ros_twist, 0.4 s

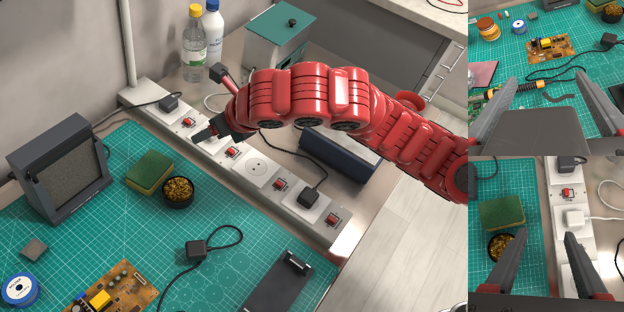R 605 -445 146, 31 -46 -83, -83 -56 0, 50. L 681 14 168, 48 -66 -58, -83 -56 -4, 80. Camera 685 89 750, -16 -61 -78, -99 12 11

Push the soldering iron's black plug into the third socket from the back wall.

right_twist: {linear: {x: 0.018, y: 0.147, z: -0.018}, angular: {x: 0.00, y: -0.02, z: 0.72}}
right_gripper: {position: 0.050}
left_twist: {linear: {x: 0.000, y: 0.000, z: 0.000}, angular: {x: 0.00, y: 0.00, z: 0.00}}
left_gripper: {position: 0.080}
